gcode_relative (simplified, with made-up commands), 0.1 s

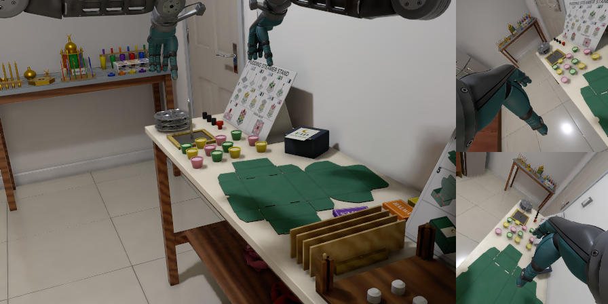R 272 -134 1183, 1 0 -100, 100 0 1, 96, tips 15 -12 123, 21 106 124, 4 106 125, -13 107 122. L 274 135 1181, 1 0 -100, -100 0 -1, 96, tips 15 12 123, 21 -106 124, 4 -106 125, -13 -107 122. Base. Camera -995 464 1427, 88 -33 -35, -37 -93 -5

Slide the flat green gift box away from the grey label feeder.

M100 (base) 2.1 0.0 -1.2
